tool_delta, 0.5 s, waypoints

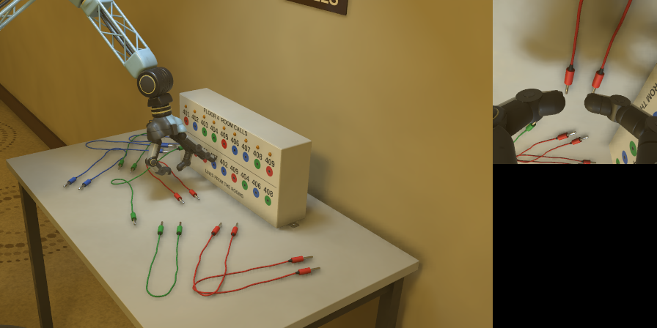R -195 806 1620, 20 96 -20, 80 -5 60, 20, tips 0 -23 158, 30 124 157, 0 21 160, -30 122 160. Base. Camera 888, 1 43 90, 100 -3 0

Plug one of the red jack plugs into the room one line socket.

R516496582499500500499t500500500i500500500m500500500r500504496 B500500500
